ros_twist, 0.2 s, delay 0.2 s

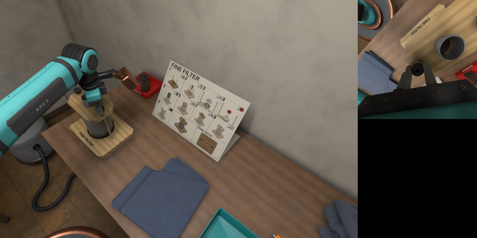R 598 109 1056, 0 1 -100, 59 81 1, 28. Base. Camera 281 -432 1654, 56 33 -76, 52 -85 1

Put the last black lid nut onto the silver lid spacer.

twist: {linear: {x: 0.002, y: 0.001, z: -0.002}, angular: {x: -0.01, y: 0.00, z: -2.09}}
gripper: {position: 0.000}
cmd_vel: {linear: {x: 0.000, y: 0.000}, angular: {z: 0.00}}
